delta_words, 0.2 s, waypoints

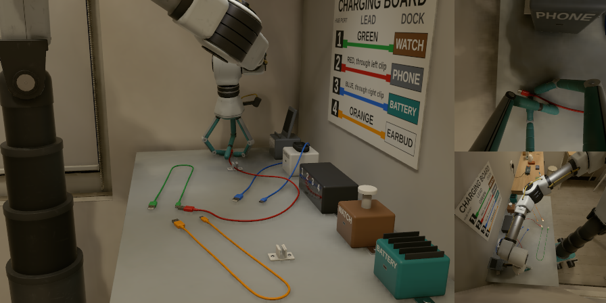R 14 379 1268, 5 98 19, -25 20 -95, 43, tips 0 53 154, 13 8 168, -13 7 167. Base. Camera 362, 0 27 96, 100 0 0

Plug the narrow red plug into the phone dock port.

R right 0 close 14t500499501i488493499m512493498 B500500500
